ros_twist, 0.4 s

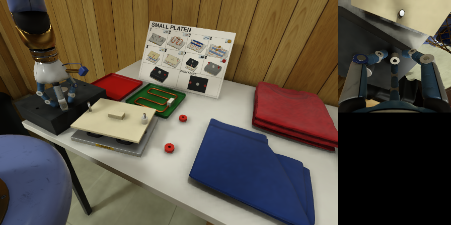R 394 222 81, 1 0 -100, -100 1 -1, 36, tips 0 -26 146, 23 14 147, -22 13 146. Camera 109 -271 416, 74 30 -60, 42 -90 7

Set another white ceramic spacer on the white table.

twist: {linear: {x: 0.018, y: -0.067, z: 0.092}, angular: {x: 0.00, y: 0.00, z: 0.00}}
gripper: {position: 0.036}
thumb: {thumb_x: 0.000, thumb_y: 0.000, thumb_z: 0.000}
index: {index_x: 0.000, index_y: 0.000, index_z: 0.000}
middle: {middle_x: 0.000, middle_y: 0.000, middle_z: 0.000}
